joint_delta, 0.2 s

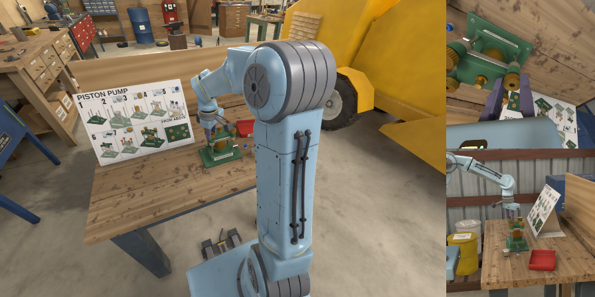R joints 11 16 14 104 -24 71 -54, 506 7 156, 0 0 -100, -63 77 0, 26. Torso joints 380. Base. Camera 17 153 572, 67 -28 -69, -38 -92 0

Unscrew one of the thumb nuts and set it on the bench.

R536495538505484500259492 B500500500
